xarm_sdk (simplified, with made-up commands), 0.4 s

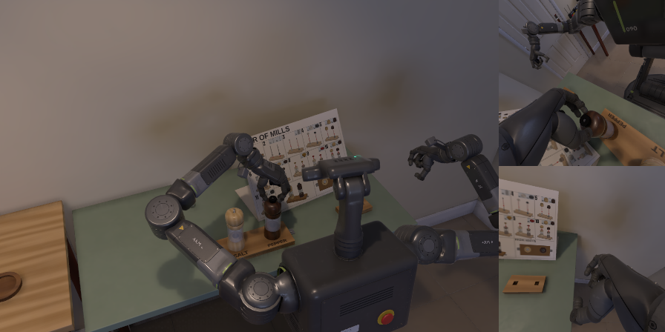R 371 -472 175, 12 38 -92, 95 -30 0, 29, tips 16 17 107, 16 77 107, 6 43 74, -10 40 66, -21 40 59. L 420 26 191, 0 1 -100, 40 92 1, 29, tips 16 -25 124, 24 -69 125, 5 -69 125, -10 -41 61, -21 -39 56. Base. Camera -531 452 1164, 73 -27 -63, -36 -93 -2
right.set_servo_cartesian([371.1, -471.5, 174.8, -179.7, -23.2, 72.2])
right.set_gripper_position(253)
right.move_thumb(16.0, 16.5, 107.0)
right.move_index(16.1, 76.9, 107.1)
right.move_middle(6.3, 43.2, 74.0)
right.move_ring(-9.8, 39.9, 66.0)
right.move_little(-21.4, 39.5, 58.9)
left.set_servo_cartesian([419.8, 26.0, 191.3, 179.7, -0.4, 156.5])
left.set_gripper_position(258)
left.move_thumb(15.9, -24.7, 124.0)
left.move_index(24.1, -68.5, 125.1)
left.move_middle(5.1, -69.1, 124.8)
left.move_ring(-10.0, -40.6, 61.4)
left.move_little(-21.3, -39.5, 55.8)
base.move(0.0, 0.0, 0.0)

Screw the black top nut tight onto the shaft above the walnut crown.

right.set_servo_cartesian([370.4, -471.6, 175.0, -179.8, -23.2, 72.3])
right.move_thumb(15.9, 16.1, 106.8)
right.move_index(16.1, 77.0, 107.1)
right.move_middle(6.3, 43.4, 73.3)
right.move_ring(-9.8, 40.0, 65.6)
right.move_little(-21.2, 39.5, 58.7)
left.set_servo_cartesian([418.7, 25.9, 192.0, 179.9, 0.0, 203.7])
left.move_thumb(15.1, -24.5, 124.0)
left.move_index(24.6, -68.6, 125.1)
left.move_middle(5.7, -68.9, 125.1)
left.move_ring(-10.0, -41.0, 64.9)
left.move_little(-21.4, -39.6, 58.8)
base.move(0.0, -0.1, 0.0)
